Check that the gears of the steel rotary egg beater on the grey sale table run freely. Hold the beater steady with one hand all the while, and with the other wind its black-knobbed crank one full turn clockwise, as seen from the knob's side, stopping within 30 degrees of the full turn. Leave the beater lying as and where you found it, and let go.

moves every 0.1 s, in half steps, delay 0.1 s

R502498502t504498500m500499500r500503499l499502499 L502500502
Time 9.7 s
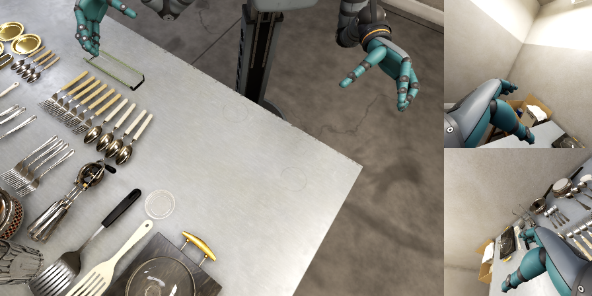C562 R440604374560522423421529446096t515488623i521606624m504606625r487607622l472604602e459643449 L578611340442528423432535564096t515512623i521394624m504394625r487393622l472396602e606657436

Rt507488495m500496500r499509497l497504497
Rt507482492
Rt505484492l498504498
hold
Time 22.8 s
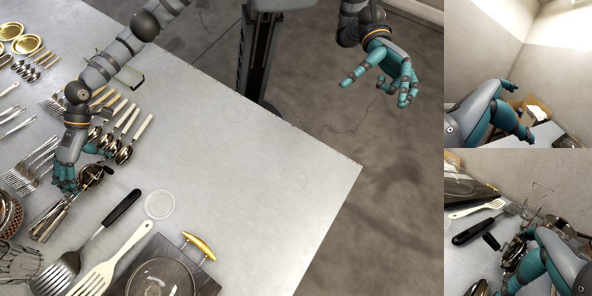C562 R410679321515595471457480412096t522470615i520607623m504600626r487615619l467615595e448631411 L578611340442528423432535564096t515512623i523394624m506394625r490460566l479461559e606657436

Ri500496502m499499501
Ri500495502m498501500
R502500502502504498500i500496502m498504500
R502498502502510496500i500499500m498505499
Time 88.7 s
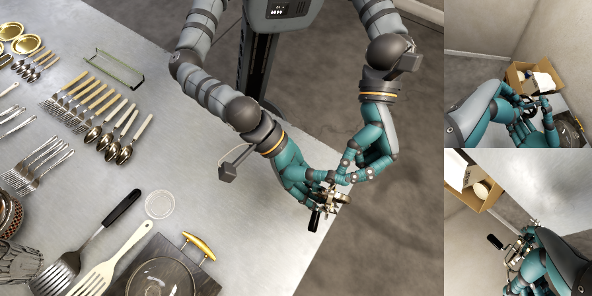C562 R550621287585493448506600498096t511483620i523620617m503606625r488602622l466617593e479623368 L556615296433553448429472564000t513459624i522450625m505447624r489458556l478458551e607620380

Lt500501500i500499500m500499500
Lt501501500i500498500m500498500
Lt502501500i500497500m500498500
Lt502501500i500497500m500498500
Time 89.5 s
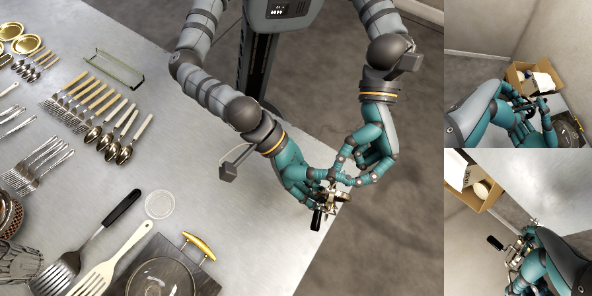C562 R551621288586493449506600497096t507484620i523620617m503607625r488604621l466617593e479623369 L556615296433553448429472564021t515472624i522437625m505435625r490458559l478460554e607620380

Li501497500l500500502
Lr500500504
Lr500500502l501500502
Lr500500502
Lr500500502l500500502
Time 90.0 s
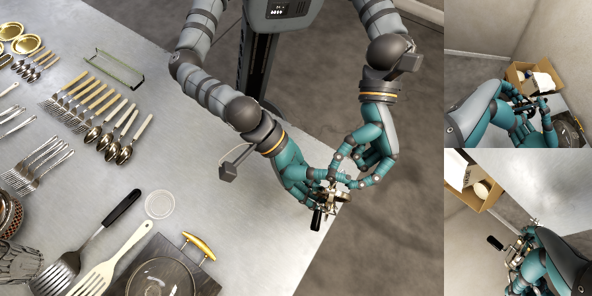C562 R551621288586493449506600497096t507484620i523620617m503607625r488604621l466617593e479623369 L556615296433553448429471564028t515475625i524432625m506432625r490459565l478460558e607620380

Ll500500502
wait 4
L505496505
L511492511
L522484520e521492504
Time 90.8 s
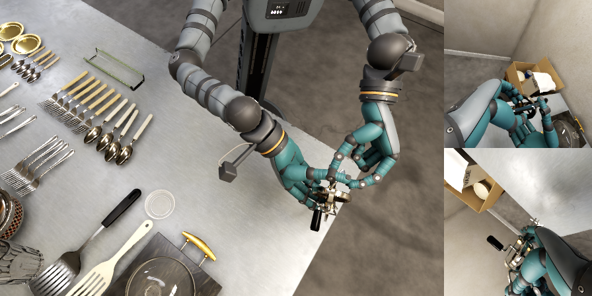C562 R551621288586493449506600497096t507484620i523620617m503607625r488604621l466617593e479623369 L557615296433553448428471564028t515475625i524432625m506432625r490460566l478460559e607620380

L533474528
L540466534
L547464539
R495496505498500502500 L545466537
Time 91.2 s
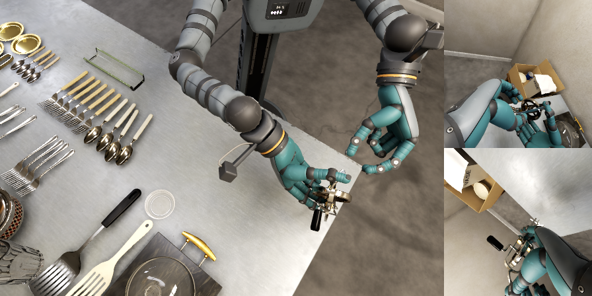C562 R551621288586493449506600497096t507484620i523620617m503607625r488604621l466617593e479623368 L566608303433553448428472564028t515475625i524432625m506432625r490460566l478460559e616619382

R483492508495498507500 L533474528
R463486510491494513500 L520482518
R443482515488490519500
R430480518485488524500
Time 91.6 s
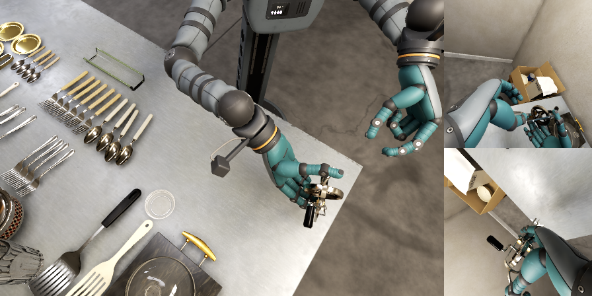C562 R545619289588497452499600492096t507484620i523620617m503607625r488604621l466617593e476622369 L571604307433553448429471564028t515475625i524432625m506432625r490460566l478460559e619618384

R424478519483486526500
R422478521481486526500
R422482521481486526500
R420484521483486526500
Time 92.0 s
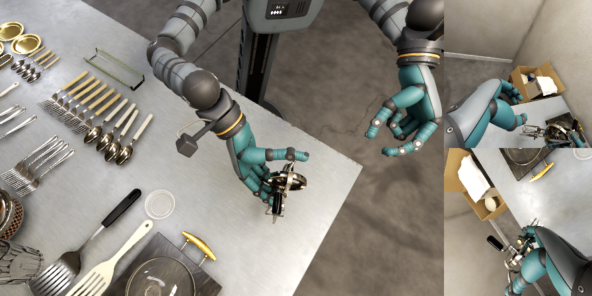C562 R528616293591510461480596478096t507484620i523620617m503607625r488604621l466617593e467618373 L570604307433553448429471564028t515475625i524432625m506432625r490460566l478460559e619617384

R420486521483488526500
R418492524481488526500
R418496524481486528500e461488531
R416500524483486528500e463486530
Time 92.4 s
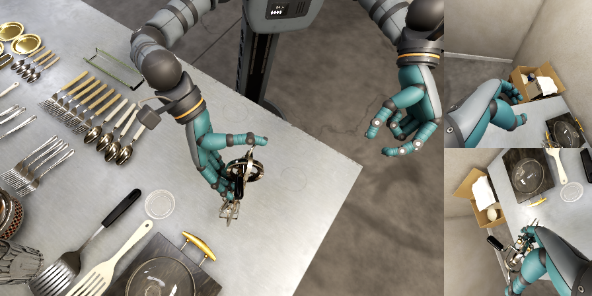C562 R509614298592524467464586463096t507484620i523620617m503607625r487603621l466617593e458615379 L570604307433553448429471564028t515475625i524432625m506432625r490460566l478460559e619617384

R416504526483486526500
R416510526483488526500
R415514528481488528500
R415518528481486528500
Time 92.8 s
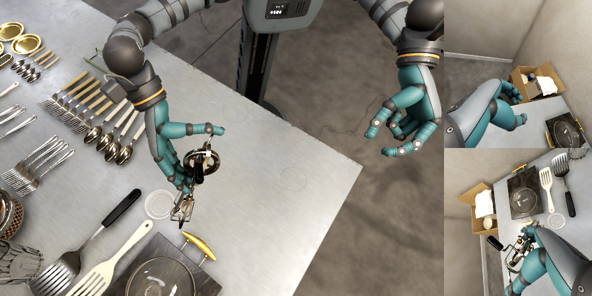C562 R487617304587541473451569446096t507484620i523620617m503607625r487603621l466617593e446614390 L570604307433553448429471564028t515475625i524432625m506432625r490460566l478460559e619617384

R417520528481486528500
R421524529481486528500
R421528529483486528500
R423530529483488526500
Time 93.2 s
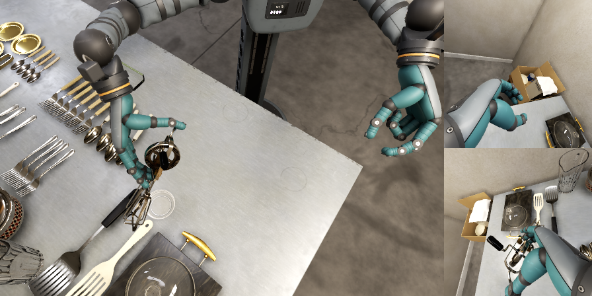C562 R470623310581553475446551434096t507484620i523620617m502607625r487603621l466617593e441614399 L570604307433553448429471564028t515475625i524432625m506432625r490460566l478460559e619617384

R423532531481488526500
R427536533481486528500
R429538532481486528500
R433540532481486528500
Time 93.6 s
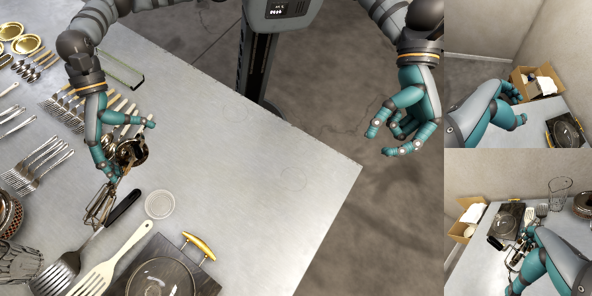C562 R452632316571566475445530422096t507484620i523620617m502607625r487603621l466617593e435611412 L570604307433553448429471564028t515475625i524432625m506432625r490460566l478460559e619617384

R437542531481488528500
R441544531481488528500
R443546533481486528500
R448548534481486528500
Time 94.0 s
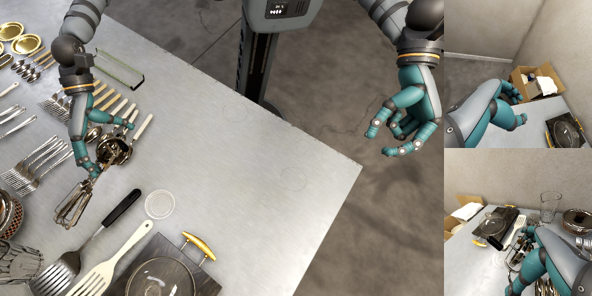C562 R438642322559575472449508414096t507483620i523620617m502607625r487603621l466617592e433603423 L570604307433553448429471564028t515475625i524432625m506432625r490460566l478460559e620618384

R450550534481486530500
R453552532481488528500
R453554530483488528500
R458554521485488524500
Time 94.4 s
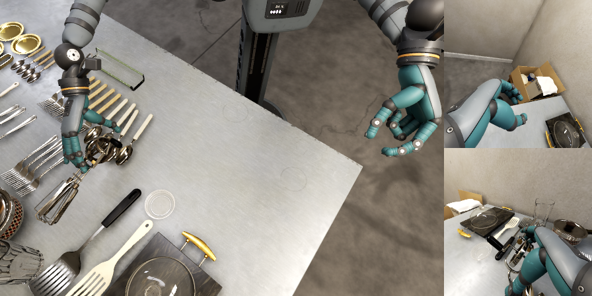C562 R426655329546582466458486410096t507483620i523620617m502607625r487603621l466617592e432601429 L570604307433553448429471564028t515475625i524432625m506432625r490460566l478460559e619618384

R467554508488492518500e498542486 Le494500499
R474546499493494513500e499540478 Le496498498
R485532494e503528473
R495520493e503518475
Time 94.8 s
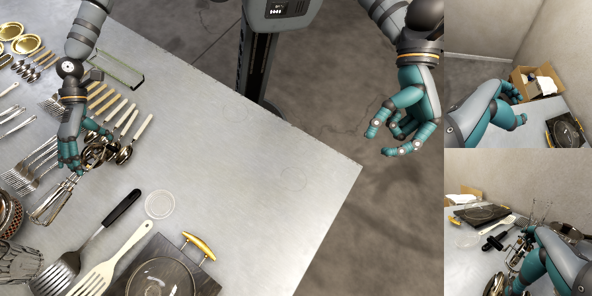C562 R418666330538585463466475409096t507483620i523620617m502607625r487603621l466617592e432609427 L570604307433553448428471564028t515475625i524432625m506432625r490460566l478460559e619618384

R497514492e504516479
Re502514486
R500498500
hold
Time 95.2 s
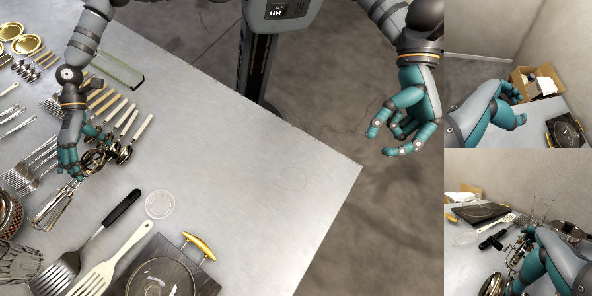C562 R417669328538585463466475409096t507483620i523620617m502607625r487603622l466617592e432612424 L570604307433553448428471564028t515475625i524432625m506432625r490460566l478460559e619618384

R502496504498500500500
hold
hold
hold
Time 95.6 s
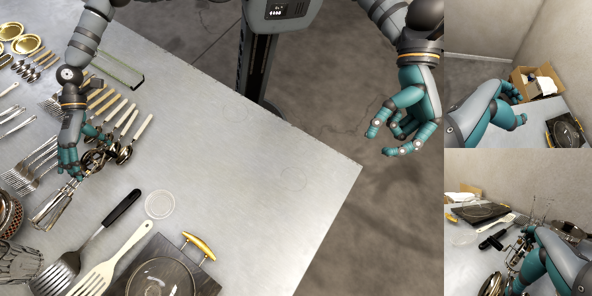C562 R417669328538585462466475409096t507483620i523620617m502607625r487603622l466617592e432612424 L570604307433553448429471564028t515475625i524432625m506432625r490460566l478460559e619618384

hold
R504494502
R504492502
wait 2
R500482502500502498500
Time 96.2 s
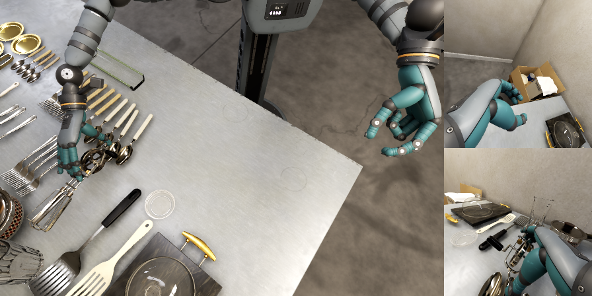C562 R417669328538585462466475409096t507483620i523620617m502607625r487603622l466617592e432612424 L570604307433553448429471564028t515475625i524432625m506432625r490460566l478460559e619618384

R498468500500504496500
R498460496500504496500
R497458492500504496500
R495466489
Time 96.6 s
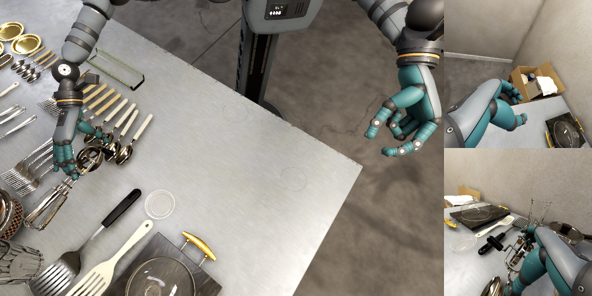C562 R416664327539584462463476410096t507483620i523620617m502607625r487603622l466617592e432612425 L570604307433553448429471564028t515475625i524432625m506432625r490460566l478460559e619618384

R492476485
R495486491
R500492498498502500500
hold
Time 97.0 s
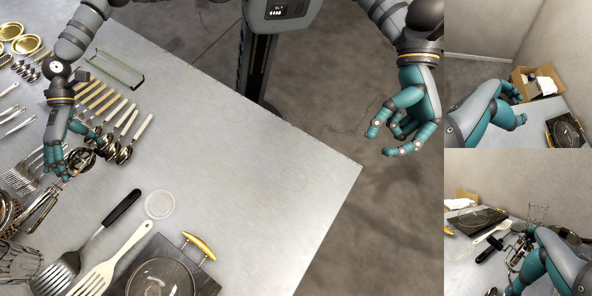C562 R414659324540583462462477410096t507483620i523620617m502607625r487603622l466617592e432611422 L570604307433553448428471564028t515475625i524432625m506432625r490460566l478460559e619618384

hold
R502498504 L502500504
R504506504e501510492 L502510504e496510498
R504522504e501526492 L502526504e496524498
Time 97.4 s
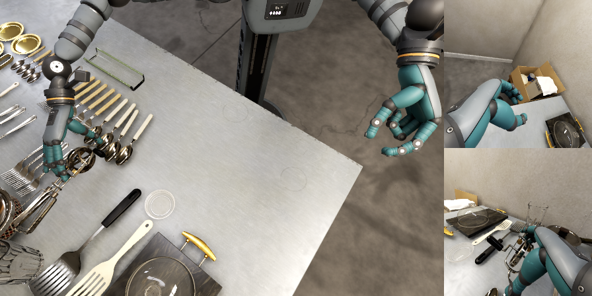C562 R414659324540583461461477411096t507483620i523620617m502607625r487603622l466617592e432611423 L570604307433553448429471564028t515475625i524432625m506432625r490460566l478460559e619618384

R502536502e501534490 L502540502e498536498
R500542502e501536488 L502544502e498542500
R502538504e501536492 L502540504e496538498
R502530504e501534494 L502532504e496532498
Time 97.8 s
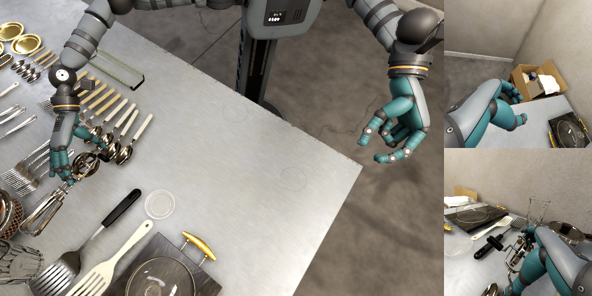C562 R414667324540583461461477411096t507483620i523620617m502607625r487603622l466617592e433618422 L570612307433553448428471564028t515475625i524432625m506432625r490460566l478460559e620626384

R502524504e501532494 L502526504e496528496
R502520504500500500500e501532494 L500524502e496526496
R502510504e500526496 L500514502e493516495
hold
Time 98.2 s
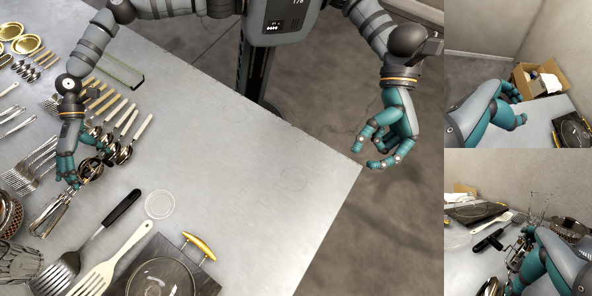C562 R415674324540583461462477411096t507483620i523620617m502607625r487603622l466617592e433625422 L570619307433553448428471564028t515475625i524432625m506432625r490460566l478460559e620632384

hold
hold
hold
R500502498
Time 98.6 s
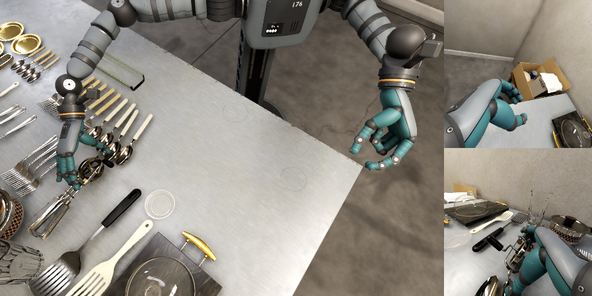C562 R414674324540583461461477411096t507483620i523620617m502607625r487603622l466617592e432627423 L570619307433553448429471564028t515475625i524432625m506432625r490460566l478460559e619633384

R497506494498500502500
R497506494
R500506496
R502506500
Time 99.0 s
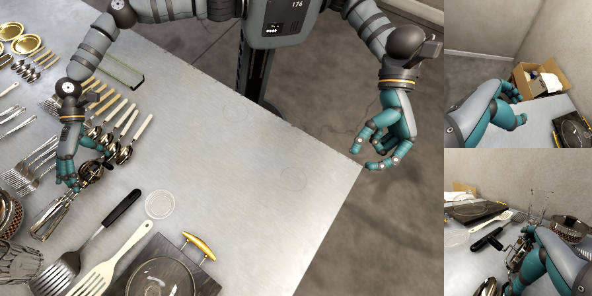C562 R414676323540583461462477411096t507483620i523620617m502607625r487603622l466617592e433627420 L570620307433553448429471564028t515475625i524432625m506432625r490460566l478460559e619633384

R502504502
R502502502
hold
hold
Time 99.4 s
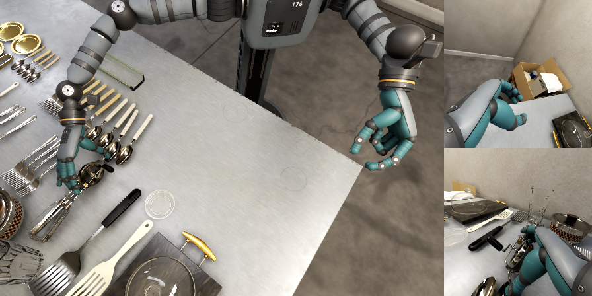C562 R413678322540583461462476411096t507483620i523620617m502607625r487603621l466617592e433626419 L570620307433553448429471564028t515475625i524432625m506432625r490460566l478460559e619633384

hold
hold
R502498504
hold
R504498504
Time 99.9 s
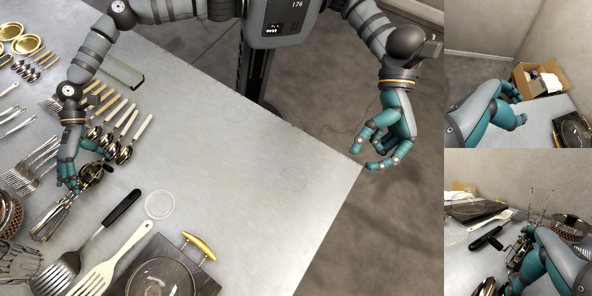C562 R413678322540583461462476411096t507483620i523620617m503607625r487603621l466617592e433626419 L570620307433553448428471564028t515475625i524432625m506432625r490460566l478460559e619633384

hold
hold
hold
Rt514491497m500509498r500508498
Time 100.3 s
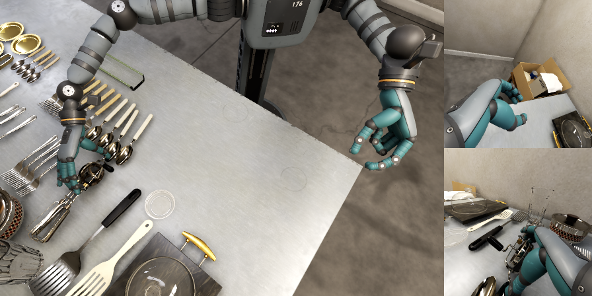C562 R413678322540583461462476411096t507483620i523620617m503607625r487603621l466617592e433627419 L570620307433553448429471564028t515475625i524432625m506432625r490460566l478460559e619633384

Rt514488496m501512497r499510497
Rt512489496m502513496r499512496
Rm502512496r499509497
Rt498499500m501502500r500501500
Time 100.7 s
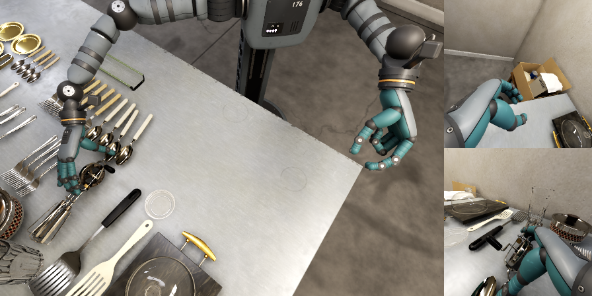C562 R414678322540583461462476411096t521472616i523620617m504619622r487614618l466617592e433627419 L570620307433553448429471564028t515475625i524432625m506432625r490460566l478460559e619633384

Rt496500500m500496502r500496502
Rm500493503
Rt498498499
hold
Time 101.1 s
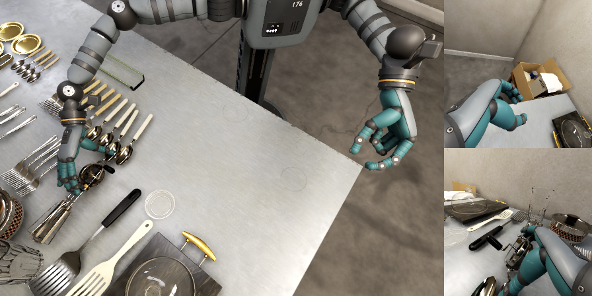C562 R414678322540583461462476411096t517472616i523620617m504617623r487612620l466617592e433627419 L570620307433553448429471564028t515475625i524432625m506432625r490460566l478460559e619633384

hold
R500482504 Lt500505499i500494500m500494500
R499462506 Lt500511499i500488500m500489500
R499444506m500499500 Lt500516500i500484500m500484500
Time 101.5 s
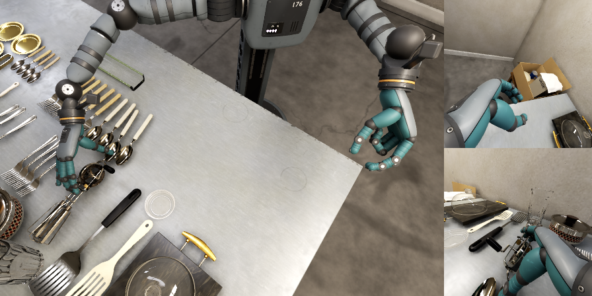C562 R413674322540583461462476411096t517474617i523620617m504616624r487612620l466617592e433626420 L570620307433553448429471564038t515479624i524427625m506426625r490460566l478460559e619633384

R503432506 Lt500516500i500484500m500484500
R517424506
R531418504 Lt500506500
R541416503
